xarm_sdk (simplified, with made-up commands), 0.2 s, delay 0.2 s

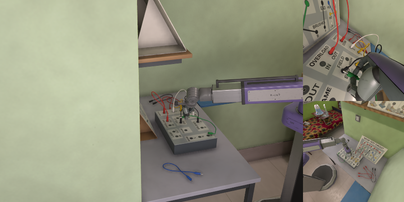R 401 -544 917, 0 3 -100, -53 -85 -3, 0, tips 17 37 104, 19 56 103, 7 32 71, -8 29 64, -17 31 56. Base. Camera 1577 698 1928, -53 -71 -47, -80 60 0
arm.set_servo_cartesian([401.4, -544.3, 916.6, -178.4, 0.7, -32.1])
arm.set_gripper_position(0)
arm.move_thumb(17.5, 37.1, 104.0)
arm.move_index(19.3, 56.3, 102.6)
arm.move_middle(6.8, 32.4, 70.5)
arm.move_ring(-7.8, 28.6, 64.2)
arm.move_little(-16.6, 31.2, 56.4)
base.move(0.0, 0.0, 0.0)

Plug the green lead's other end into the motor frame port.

arm.set_servo_cartesian([405.8, -525.1, 949.5, -178.8, 22.8, -22.3])
arm.set_gripper_position(2)
arm.move_thumb(20.3, 55.0, 91.6)
arm.move_index(22.5, 41.5, 91.7)
arm.move_middle(6.7, 32.4, 71.0)
arm.move_ring(-8.1, 29.1, 63.1)
arm.move_little(-15.9, 31.3, 57.2)
base.move(-0.1, 0.0, 0.0)
